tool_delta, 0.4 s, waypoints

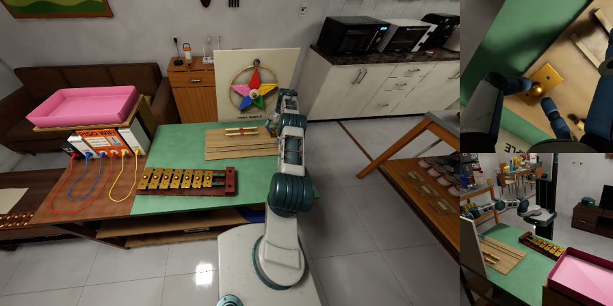R 293 688 773, -1 100 8, -100 0 -4, 29, tips 0 -24 158, 124 0 138, 0 24 157, -124 0 138. Base. Camera 726, 0 77 64, 100 0 0

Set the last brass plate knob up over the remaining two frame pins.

R501500512500499500501t500501500i500500500m500500500r500500500 B500500500
